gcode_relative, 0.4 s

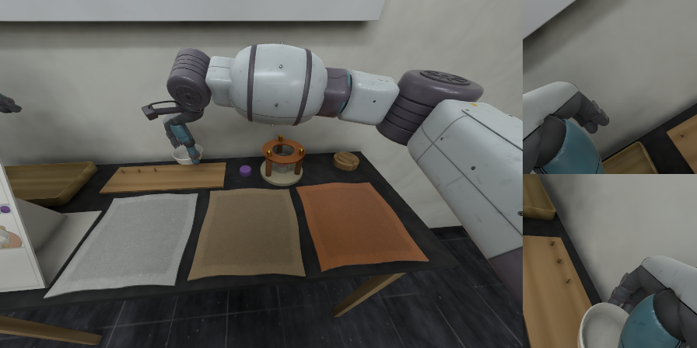R 734 186 100, 1 0 -100, 77 64 1, 81, tips 22 7 153, 30 108 154, 6 108 155. L 659 557 259, 0 0 -100, -100 0 0, 119, tips 21 13 152, 30 -130 154, 6 -130 154. Base. Head -5 42. Camera 261 -7 415, 74 -6 -67, -9 -100 0

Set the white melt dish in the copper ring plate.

T1 G91 G1 X-3.5 Y-38.7 Z25.3 A-0.3 B0.4 C0.0 S66.2
T1 M100 (thumb) -1.0 -0.1 0.1
